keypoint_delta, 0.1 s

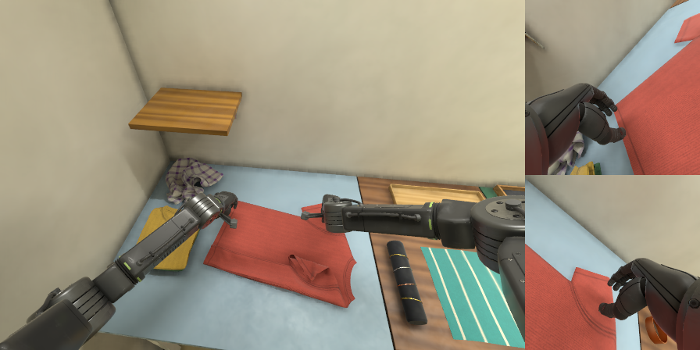R 201 638 441, 3 99 13, 25 -13 96, 32, tips 12 17 104, 18 62 106, 3 62 105, -10 62 102, -24 64 91. L -104 646 456, 4 99 13, -29 14 -95, 31, tips 12 -18 104, 17 -61 105, 3 -61 105, -10 -61 102, -23 -62 92. Base. Camera 708, 0 72 69, 100 0 0

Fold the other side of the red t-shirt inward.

R514508538492500484501505492t500499500i500500500m500500500r500500500l500500500 L510510533498499494495505485t500500500i500500500m500500500r500500500l500500500 B500500500
